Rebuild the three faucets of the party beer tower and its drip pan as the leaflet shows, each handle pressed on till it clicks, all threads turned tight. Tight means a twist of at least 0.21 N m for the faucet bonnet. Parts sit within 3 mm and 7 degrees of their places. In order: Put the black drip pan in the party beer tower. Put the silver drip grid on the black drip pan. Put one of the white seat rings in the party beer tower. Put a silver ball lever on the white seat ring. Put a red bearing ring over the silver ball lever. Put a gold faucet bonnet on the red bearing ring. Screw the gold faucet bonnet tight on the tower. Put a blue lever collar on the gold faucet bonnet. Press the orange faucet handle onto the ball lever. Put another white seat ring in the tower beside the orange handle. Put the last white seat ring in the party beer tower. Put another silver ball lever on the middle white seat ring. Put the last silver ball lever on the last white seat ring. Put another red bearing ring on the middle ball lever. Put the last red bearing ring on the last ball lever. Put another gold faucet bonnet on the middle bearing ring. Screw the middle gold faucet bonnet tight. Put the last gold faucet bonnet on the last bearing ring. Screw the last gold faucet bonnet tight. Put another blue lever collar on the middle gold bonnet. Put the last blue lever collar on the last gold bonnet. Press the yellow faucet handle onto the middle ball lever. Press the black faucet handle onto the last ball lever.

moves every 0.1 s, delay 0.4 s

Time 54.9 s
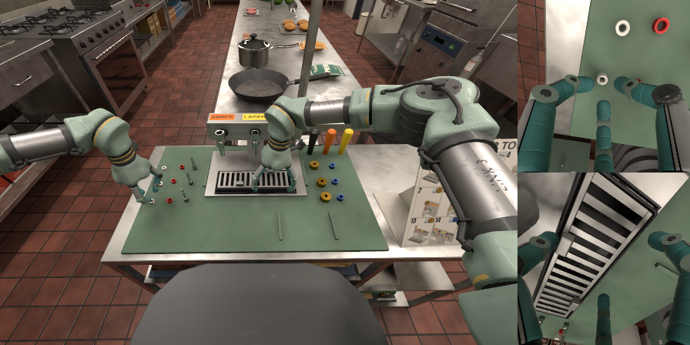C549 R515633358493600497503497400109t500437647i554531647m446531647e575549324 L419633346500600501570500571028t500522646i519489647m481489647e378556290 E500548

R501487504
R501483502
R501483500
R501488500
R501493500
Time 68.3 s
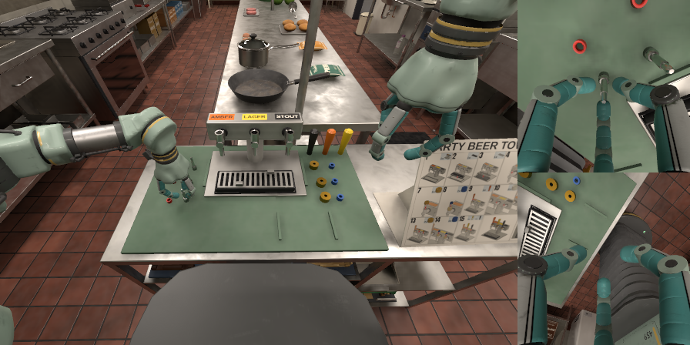C549 R561561318500600500503500400045t500469647i526515646m474515646e620506281 L445633347500600500500500600024t500520646i517490646m482490646e391561304 E500548

Lt500496500i497502500m502502500
Lt500495500i496502500m503502500
L500499499500501500500
L500499499500502500500t500495500i496502500m504502500
L500499499500503500500t500495500i496502500
L500498499500503500500i496502500m504502500
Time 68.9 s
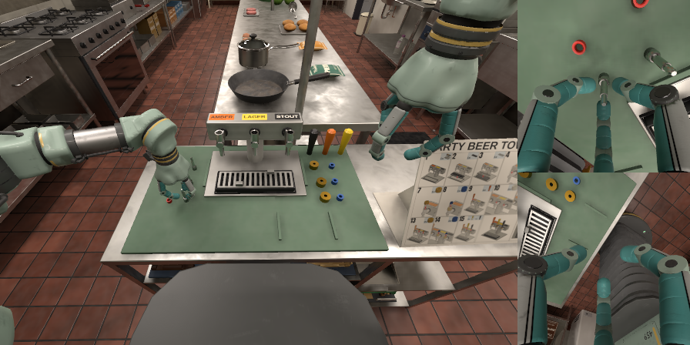C549 R561561318500600500503500400045t500469647i526515646m474515646e620506281 L445634347500600500500500600022t500519646i516491646m483490646e391562304 E500548

L500498499500503500500t500495500i496502500m504502500
L500498499500503500500t500495500i496502500m504502500
L500497499500503500500t500495500i496503500m504502500
L500490499t500499499i498502499m502501499
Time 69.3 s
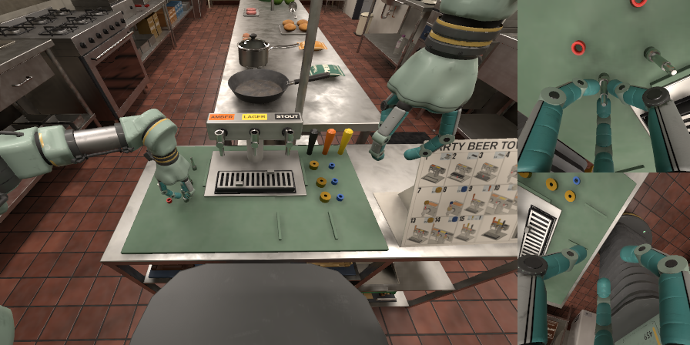C549 R561561318500600500503500400045t500469647i526515646m474515646e620506281 L445634347500600500502500600012t500513647i512493647m487492646e391561304 E500548

L500480499t500496497i494504496m506504496
L503463502t500493495i489506492m510506493
L507449505500499500500t500491495i489506493m510506494
L512441510500498500500
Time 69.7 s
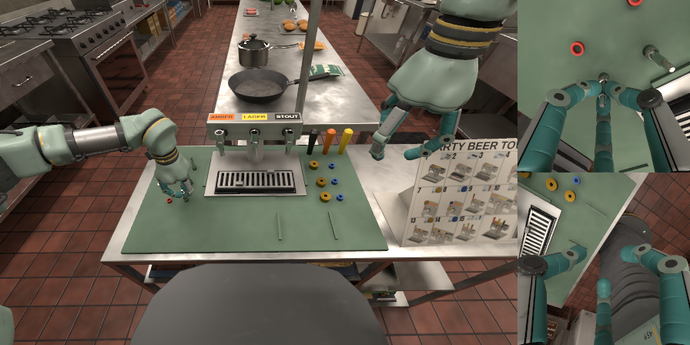C549 R561561318500600500503500400045t500469647i526515646m474515646e620506281 L445633347500600500505500600006t500509648i509494648m489493647e391561304 E500548

L516439513
L519440516500498500500
L521442518
L522443519500498500500
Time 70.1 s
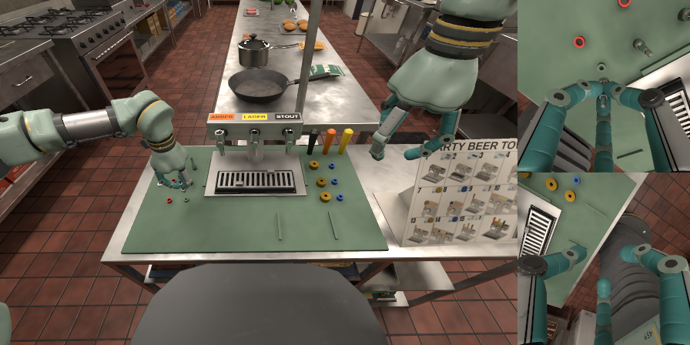C549 R561561318500600500503500400045t500469647i526515646m474515646e621506281 L446621349500600500505500600004t500509646i508495646m490494646e391555304 E500548

L524445521
L526446522
L529449525500499500500
L532453528500498500500
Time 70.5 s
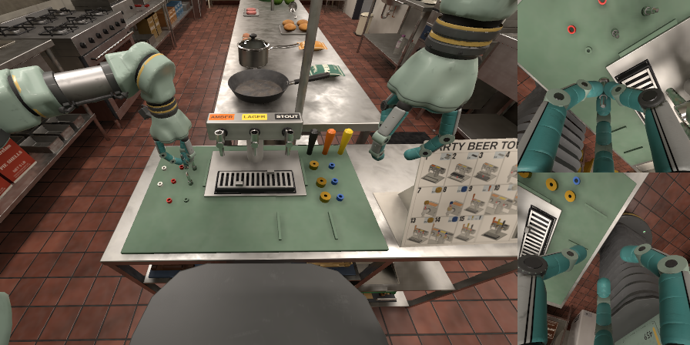C549 R561561318500600500503500400045t500469647i526515646m474515646e620506281 L452601355500600500503500600004t500509646i508495646m490494646e397544308 E500548

L535461530
L535478530501498500500
L532496527
L521510518
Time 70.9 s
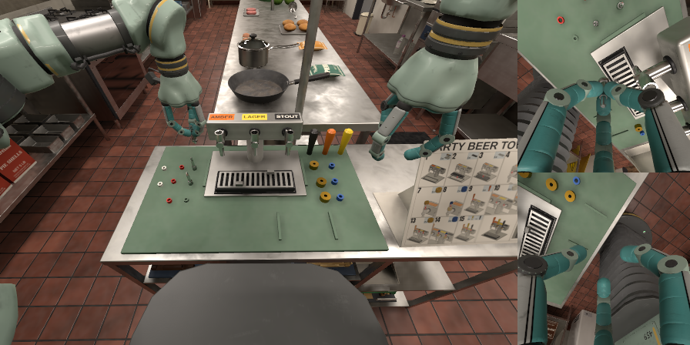C549 R561561318500600500503500400045t500469647i526515646m474515646e620506281 L462583363500600499502501600004t500509646i508495646m490494646e409532313 E500548

L510514509
L501511501
hold
hold
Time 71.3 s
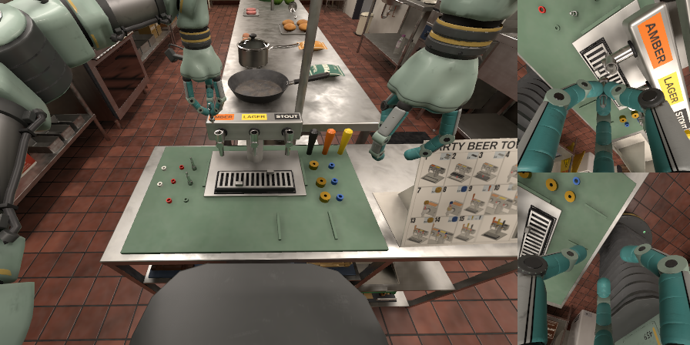C549 R561561318500600500503500400045t500469647i526515646m474515646e620506281 L473577373500600499500501600004t500509646i508495646m490494646e427526318 E500548

hold
hold
hold
hold
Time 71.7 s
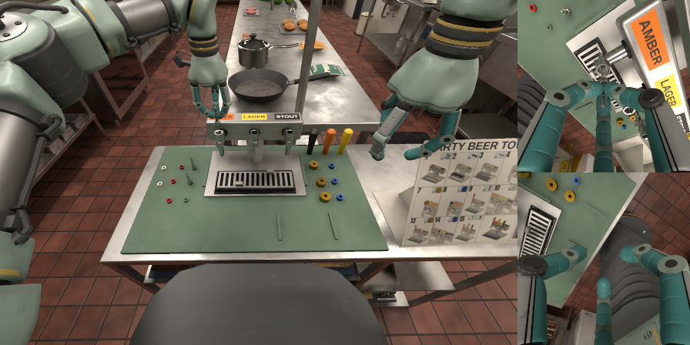C549 R561561318500600500503500400045t500469647i526515646m474515646e620506281 L475580375500600500500500600004t500509646i508495646m490494646e430529320 E500548

hold
L498499498
hold
hold
L499499499i490504494m509507495
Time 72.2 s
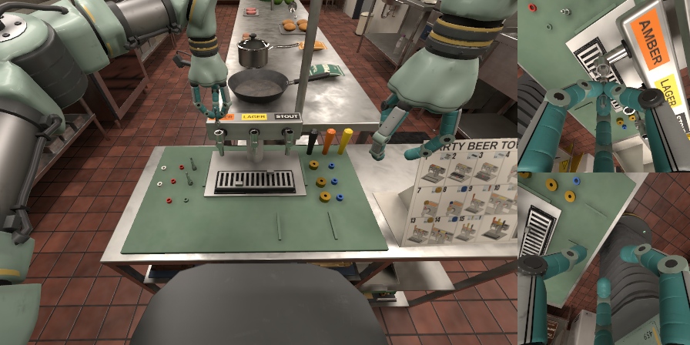C549 R561561318500600500503500400045t500469647i526515646m474515646e620506281 L475580375500600500500500600004t500509646i508495646m490494646e430529320 E500548

hold
hold
L499502498
L498505498
